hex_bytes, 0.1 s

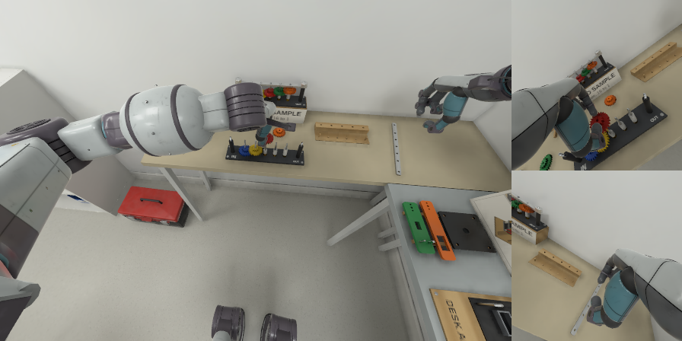R 475 381 411, 0 100 0, 10 0 99, 18, tips 24 31 134, 25 85 136, 9 54 93. L 30 475 443, 3 100 7, -20 7 -98, 9, tips 24 -36 134, 26 -76 136, 9 -56 79. Base. Camera 577, 0 84 54, 100 0 0

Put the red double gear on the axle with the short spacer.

800800800800800800D9D800800800800800800800800800800801809800800800FFF800800800800800800800800800800800800
